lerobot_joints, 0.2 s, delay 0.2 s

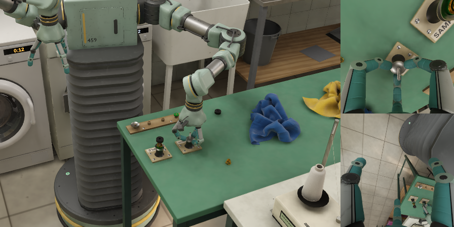R joints 143 47 -110 143 -80 91 148, 262 -193 258, 0 0 -100, 0 100 0, 142, tips 0 -82 147, 71 41 147, -71 41 147. L joints 86 45 -95 95 -124 98 -83, 520 260 32, 0 0 -100, -24 -97 0, 26, tips 0 24 132, 17 -11 132, -16 -9 131. Torso joints 371. Camera 1793 -159 1118, -78 21 -59, 23 97 4
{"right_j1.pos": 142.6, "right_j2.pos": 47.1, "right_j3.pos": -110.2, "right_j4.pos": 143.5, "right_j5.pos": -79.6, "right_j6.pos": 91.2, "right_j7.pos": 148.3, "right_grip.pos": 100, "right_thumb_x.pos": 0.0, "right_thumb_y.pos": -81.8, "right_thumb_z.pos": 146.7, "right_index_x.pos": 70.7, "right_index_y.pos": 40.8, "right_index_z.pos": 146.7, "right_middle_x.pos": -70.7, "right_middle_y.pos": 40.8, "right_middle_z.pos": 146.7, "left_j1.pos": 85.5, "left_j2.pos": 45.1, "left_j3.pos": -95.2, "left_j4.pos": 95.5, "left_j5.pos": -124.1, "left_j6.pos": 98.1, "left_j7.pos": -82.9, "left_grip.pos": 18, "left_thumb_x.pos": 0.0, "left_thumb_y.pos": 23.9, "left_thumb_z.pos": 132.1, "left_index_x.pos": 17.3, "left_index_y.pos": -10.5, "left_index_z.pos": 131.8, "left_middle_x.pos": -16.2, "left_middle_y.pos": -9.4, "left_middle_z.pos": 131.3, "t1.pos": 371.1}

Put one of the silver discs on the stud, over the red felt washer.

{"right_j1.pos": 142.6, "right_j2.pos": 47.1, "right_j3.pos": -110.2, "right_j4.pos": 143.5, "right_j5.pos": -79.6, "right_j6.pos": 91.2, "right_j7.pos": 148.3, "right_grip.pos": 100, "right_thumb_x.pos": 0.0, "right_thumb_y.pos": -81.8, "right_thumb_z.pos": 146.7, "right_index_x.pos": 70.7, "right_index_y.pos": 40.8, "right_index_z.pos": 146.8, "right_middle_x.pos": -70.7, "right_middle_y.pos": 40.8, "right_middle_z.pos": 146.8, "left_j1.pos": 85.5, "left_j2.pos": 45.1, "left_j3.pos": -95.2, "left_j4.pos": 95.4, "left_j5.pos": -124.1, "left_j6.pos": 98.1, "left_j7.pos": -82.9, "left_grip.pos": 18, "left_thumb_x.pos": 0.0, "left_thumb_y.pos": 24.9, "left_thumb_z.pos": 132.1, "left_index_x.pos": 18.4, "left_index_y.pos": -10.5, "left_index_z.pos": 131.9, "left_middle_x.pos": -17.2, "left_middle_y.pos": -9.3, "left_middle_z.pos": 131.4, "t1.pos": 371.1}
